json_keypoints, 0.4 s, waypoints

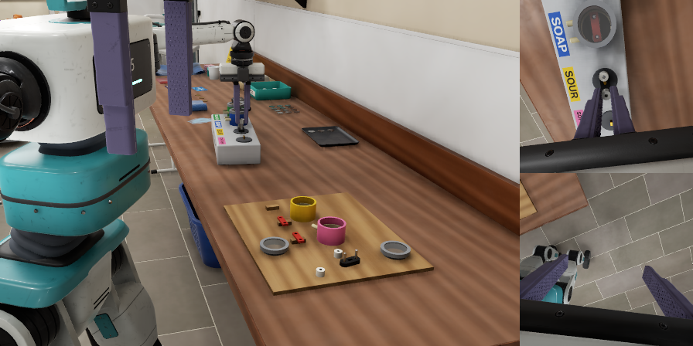R 357 -362 392, 0 0 -100, 0 -100 0, 128. L 159 698 106, 0 0 -100, 93 36 0, 15. Base. Camera 574 -839 531, -21 91 -35, 97 23 1
{"right": {"points": [356.8, -361.9, 511.5, 356.7, -287.8, 391.6, 356.7, -435.8, 391.5]}, "left": {"points": [158.6, 698.3, 226.2, 174.7, 704.0, 106.1, 142.4, 691.7, 106.2]}, "base": [0.0, 0.0, 0.000]}

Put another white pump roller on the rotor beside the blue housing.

{"right": {"points": [356.7, -361.9, 511.5, 356.7, -287.9, 391.6, 356.7, -435.9, 391.5]}, "left": {"points": [158.1, 698.4, 210.0, 167.9, 701.5, 90.0, 148.8, 694.2, 90.0]}, "base": [-0.3, 0.0, 0.000]}
